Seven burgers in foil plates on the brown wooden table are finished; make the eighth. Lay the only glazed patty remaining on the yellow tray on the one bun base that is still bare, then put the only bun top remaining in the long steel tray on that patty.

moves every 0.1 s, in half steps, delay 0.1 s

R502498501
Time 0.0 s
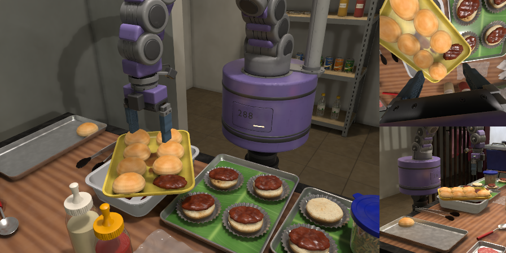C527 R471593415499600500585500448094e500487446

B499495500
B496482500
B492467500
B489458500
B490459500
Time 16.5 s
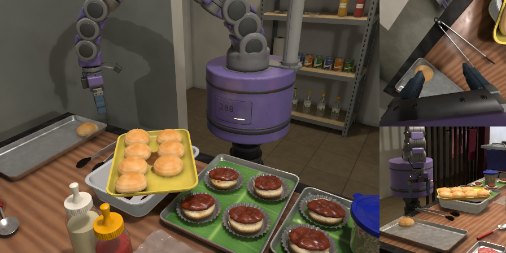C527 R409613508501600500534500406094e447504513

R414532563500516503500
R420538558
R442554542
R465564525
R484556512
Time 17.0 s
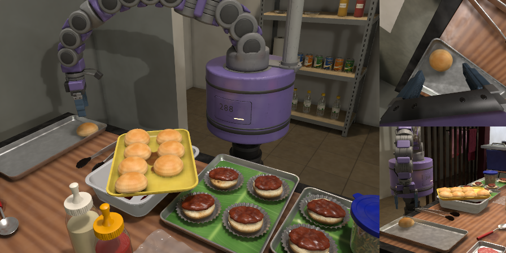C527 R387625524501600499522499402094e433526525

R499544504
R502520501
hold
hold
hold
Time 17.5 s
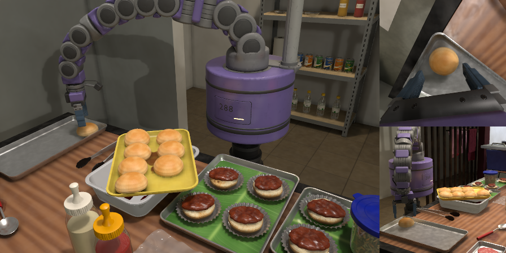C527 R386633525500600500522500402094e432531526

hold
R504498498
R505496497
hold
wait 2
R507508498
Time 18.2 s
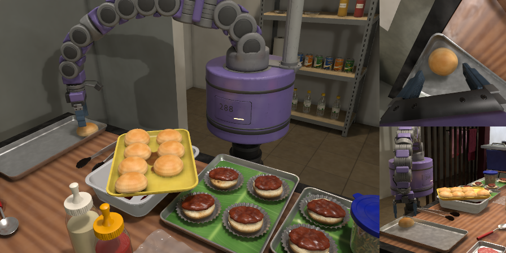C527 R386633524500600500522500402094e432531525

R513518498
R513528498
R508532499
R503532500
R503528500
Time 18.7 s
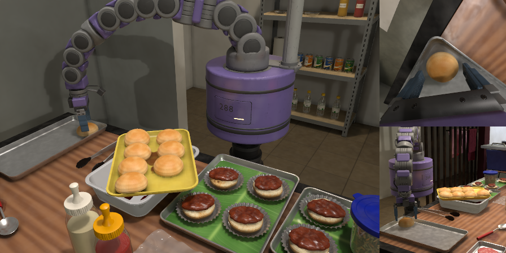C527 R388639524500600500522500402094e431535525

R503522500
R503514500
R502506501
hold
R503496500500500500477
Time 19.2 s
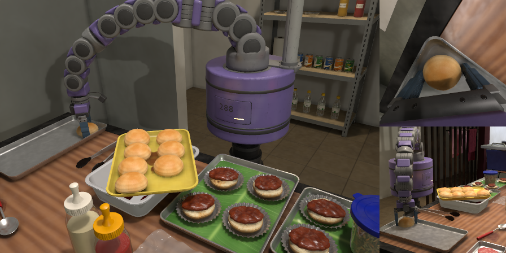C527 R388646524500600500522500402094e431540525

hold
hold
hold
hold
hold
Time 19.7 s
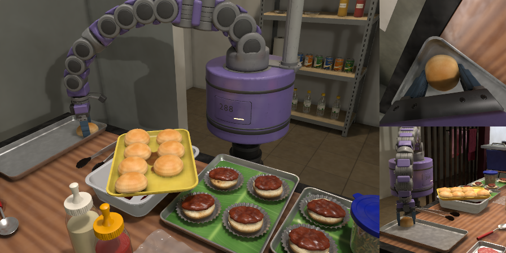C527 R388646524500600500522500402071e431540525

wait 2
R502484501
R502470501
R503456500
R506450500
R510446495
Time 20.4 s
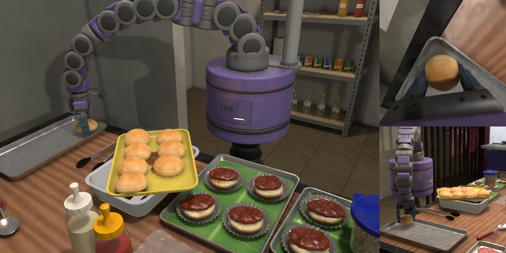C527 R388640524500600500522500402071e431536525

R512446492
R514452491
R515466495
R510482498
hold
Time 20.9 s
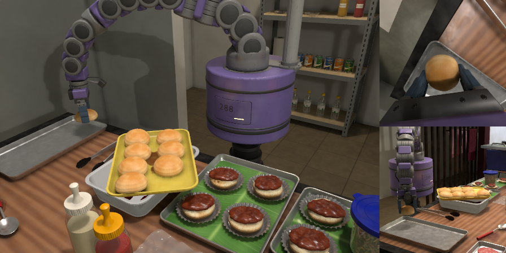C527 R391628522500600500522500402071e435524523

hold
hold
R503496500
hold
R510492495
R524482484
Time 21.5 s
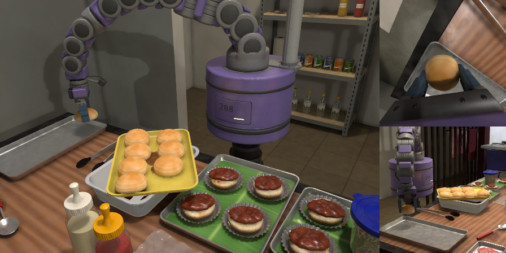C527 R391628522500600500522500402071e435524523

R542470473500494500500
R558464461500486500500
R570460453500482500500
R578452446500478500500
R585454444500476497500
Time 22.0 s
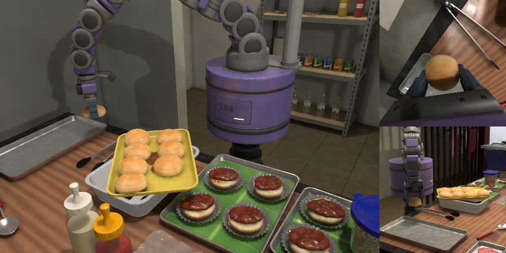C527 R405620512499600500532500405071e442512517

R587456443500476497500e552448447
R588462441498476499500e556452445
R591466441500476500500e556458451
R588468439500476500500e556460454
R594474438500476497500
